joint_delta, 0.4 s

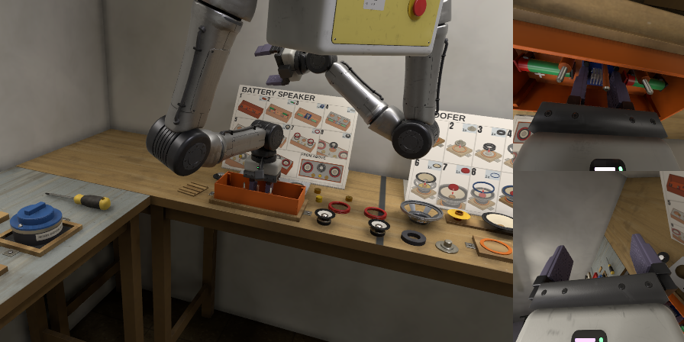R joints -8 11 -23 137 12 -47 -124, 410 -71 362, 83 52 -21, 12 -54 -83, 94. L joints 10 17 -69 100 16 -87 19, 245 21 32, 0 0 -100, 75 66 0, 33. Torso joints 551. Base. Camera -627 608 519, 78 -51 -37, -52 -85 7

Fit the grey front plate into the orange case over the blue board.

R500500500500500500500500 L512509500564515443516519 B500500500
